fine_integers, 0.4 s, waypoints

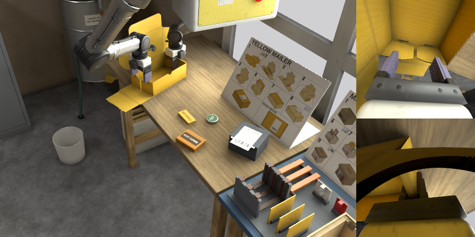R 464 -6 39, 0 0 -100, 44 -90 0, 9. L 365 200 87, 1 1 -100, -90 -44 -1, 73. Base. Camera -1038 558 1059, 71 -27 -65, -35 -93 1
46415,-553,3935,30603,7053,69,909,36524,20002,8685,-26612,16549,-35,7340,0,0,0

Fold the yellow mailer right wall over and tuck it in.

46325,-497,4408,30686,6967,12,7,36340,20066,8065,-26673,16451,46,7379,-2,4,2
